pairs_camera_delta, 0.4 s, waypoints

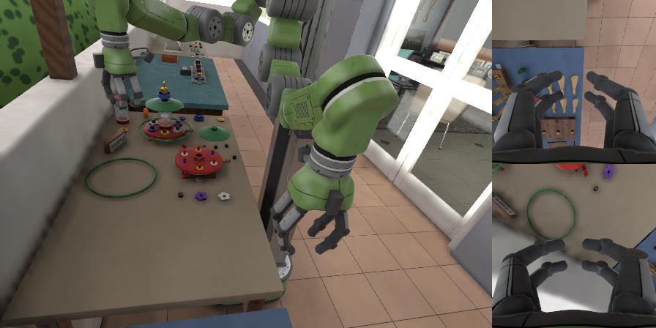R -328 -156 719, -13 83 54, 67 48 -56, 23, tips 18 -19 130, 18 19 130, -18 19 130, -18 -19 131. L 97 128 459, -13 83 54, 98 3 20, 36, tips 18 26 146, 18 -26 146, -18 -26 146, -18 26 146. Base. Camera 611, 13 -83 -54

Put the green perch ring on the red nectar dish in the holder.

R: position x=+17 y=-6 z=+16 rotation rx=+0.5 ry=-2.5 rz=-1.6 grip=-1 thumb thumb_x=+0 thumb_y=+0 thumb_z=+0 index index_x=+0 index_y=+0 index_z=+0 middle middle_x=+0 middle_y=+0 middle_z=+0 ring ring_x=+0 ring_y=+0 ring_z=+0 | L: position x=+1 y=+0 z=+0 rotation rx=+0.0 ry=-0.1 rz=+0.1 grip=+1 thumb thumb_x=+0 thumb_y=+0 thumb_z=+0 index index_x=+0 index_y=+0 index_z=+0 middle middle_x=+0 middle_y=+0 middle_z=+0 ring ring_x=+0 ring_y=+0 ring_z=+0 | base forward=+0 left=+0 turn_left=+0.0
